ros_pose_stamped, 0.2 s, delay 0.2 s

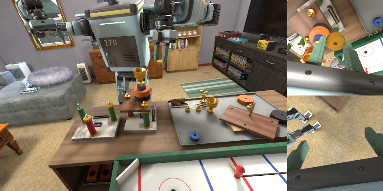R 361 -266 1200, 13 22 -97, 88 -47 1, 110. L 412 336 1112, 18 -11 -98, 55 84 0, 35. Base. Camera 1020 423 1301, -82 -25 -52, -23 97 -10
right_pose: {position: {x: 0.3615, y: -0.2662, z: 1.1996}, orientation: {x: -0.849, y: -0.512, z: -0.114, w: 0.063}}
right_gripper: {position: 0.1100}
left_pose: {position: {x: 0.4116, y: 0.3364, z: 1.1116}, orientation: {x: 0.284, y: 0.953, z: -0.027, w: 0.100}}
left_gripper: {position: 0.0349}
base: {forward: 0.0000, left: 0.0000, turn_left: 0.000}

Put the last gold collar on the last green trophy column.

right_pose: {position: {x: 0.3613, y: -0.2661, z: 1.1999}, orientation: {x: -0.849, y: -0.512, z: -0.114, w: 0.063}}
left_pose: {position: {x: 0.4514, y: 0.2504, z: 1.1412}, orientation: {x: 0.393, y: 0.913, z: -0.042, w: 0.097}}
left_gripper: {position: 0.0322}
